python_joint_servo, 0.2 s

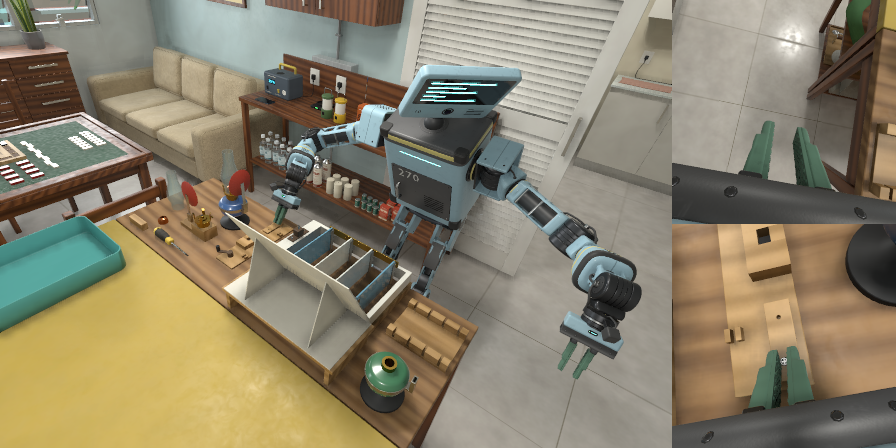R joints 37 68 -24 117 -133 64 36, 495 -405 32, 52 1 -85, 3 -100 1, 8. L joints 88 66 -37 58 -107 80 -16, 577 662 191, 46 1 -89, 0 -100 -1, 22. Torso joints 418. Base. Camera 1344 508 942, -65 -47 -59, -63 78 7
right.servo_j([0.651, 1.182, -0.427, 2.034, -2.318, 1.111, 0.628])
right.gripper.move(0.008)
left.servo_j([1.531, 1.158, -0.653, 1.017, -1.866, 1.398, -0.279])
left.gripper.move(0.022)
torso.move(0.418)
base.move(0.000, 0.000, 0.000)

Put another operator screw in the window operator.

right.servo_j([0.656, 1.186, -0.424, 2.037, -2.311, 1.116, 0.627])
right.gripper.move(0.000)
